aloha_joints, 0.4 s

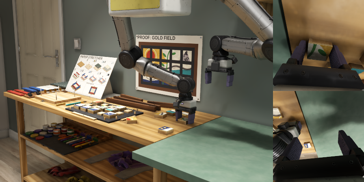R joints 22 44 -65 126 38 -93 70, 290 -171 218, 0 0 -100, 0 -100 0, 94. L joints 21 11 -83 80 23 -73 -106, 261 -15 16, 0 0 -100, 3 100 0, 62. Torso joints 684. Base. Camera -960 -847 446, 71 68 -19, 69 -72 0
[0.360, 0.189, -1.453, 1.388, 0.403, -1.271, -1.847, 0.66, 0.382, 0.760, -1.137, 2.206, 0.655, -1.628, 1.224, 1.00, 0.684, 0.000, 0.000, 0.000]

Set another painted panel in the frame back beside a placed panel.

[0.360, 0.187, -1.453, 1.385, 0.403, -1.269, -1.848, 0.42, 0.382, 0.760, -1.137, 2.206, 0.656, -1.627, 1.224, 1.00, 0.684, 0.000, 0.000, 0.000]
